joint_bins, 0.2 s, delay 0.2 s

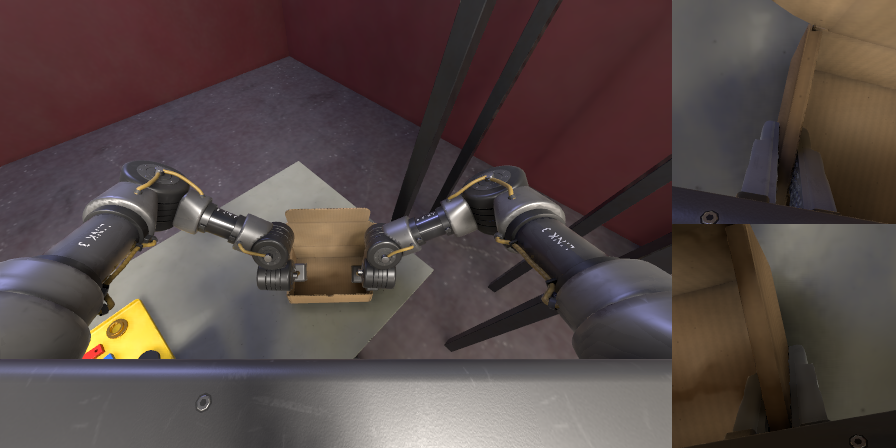R joints 68 10 -123 99 -56 -49 -4, 430 -98 21, 38 0 -93, 2 -100 0, 9. L joints 70 15 -122 108 -61 -55 4, 428 137 49, 43 1 -90, 3 -100 0, 10. Torso joints 881. Base. Head 0 56. Camera 118 0 765, 56 0 -83, 0 -100 0

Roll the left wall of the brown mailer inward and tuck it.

132 130 134 131 118 140 134 20 129 127 129 128 124 129 132 20 128 128 128 128 128 128
